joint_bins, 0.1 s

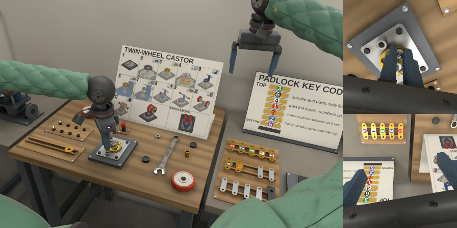R joints 120 63 -107 99 -75 98 -145, 749 -458 321, 0 0 -100, 0 100 0, 110. L joints 92 30 -99 114 88 -82 25, 658 -8 48, 0 0 -100, 85 53 0, 11. Torso joints 626. Base. Camera -45 -251 665, 83 3 -56, 8 -100 6

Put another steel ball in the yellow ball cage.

128 128 128 128 128 128 128 255 128 128 128 128 128 128 128 59 128 128 128 128
